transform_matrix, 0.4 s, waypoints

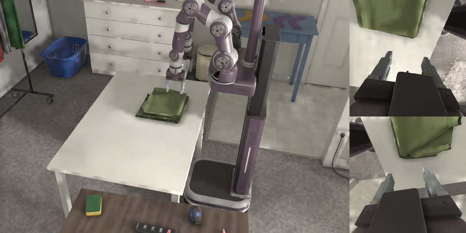R 319 -130 233, 1 1 -100, 100 0 1, 71. L 320 138 233, 1 0 -100, -100 -1 -1, 71. Base. Camera -5 1773 1264, 15 -79 -59, -98 -22 3
right matrix: 0.001 1.000 0.009 0.319 1.000 -0.001 0.006 -0.130 0.006 0.009 -1.000 0.233; gripper: 0.071
left matrix: 0.006 -1.000 0.005 0.320 -1.000 -0.006 0.002 0.138 -0.002 -0.005 -1.000 0.233; gripper: 0.071
base: 0.000 0.000 0.000

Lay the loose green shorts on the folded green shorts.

done
